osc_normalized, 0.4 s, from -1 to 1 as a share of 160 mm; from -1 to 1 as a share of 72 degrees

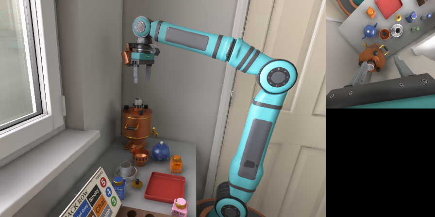R 524 135 407, 0 0 -100, -5 100 0, 70. Camera -66 806 558, 54 -79 -30, -81 -58 8

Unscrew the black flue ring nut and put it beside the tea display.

[0.302, -0.250, -0.115, 0.006, -0.005, -0.453, -0.27]
